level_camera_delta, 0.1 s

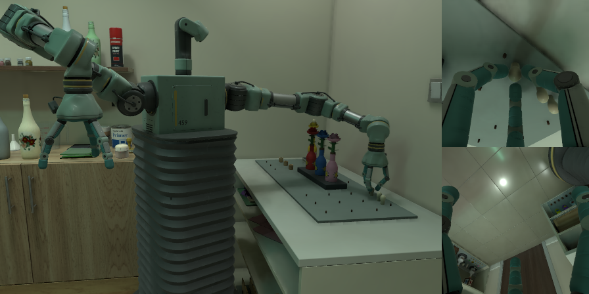R -314 171 749, 0 100 0, 85 0 52, 142, tips 0 -82 147, 71 41 147, -71 41 147. L 611 404 1293, 0 100 0, 96 0 -26, 21, tips 0 18 147, 16 -9 146, -17 -10 146. Base. Camera 451, 0 19 98, 100 -1 0

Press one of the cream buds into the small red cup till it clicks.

R500500500 L500500500500500500491t500495500i496502500m503502500 B500500500
